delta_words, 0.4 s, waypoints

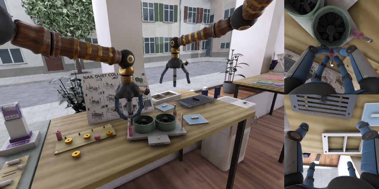R 242 244 1037, 0 100 0, -98 0 22, 194, tips 0 -107 180, 112 0 178, 0 107 180, -112 0 178. L -79 314 620, -1 100 -1, 17 0 -99, 26, tips 0 23 179, 23 0 179, 0 -23 179, -24 1 179. Base. Camera 378, -2 31 95, 100 6 0

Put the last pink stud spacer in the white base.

R right 0 tipaway 0 close 4t500506499i492500501m500498499r508500501 L up 3 tipaway 0 open 1t500500500i501500500m500499500r500500500 B500500500
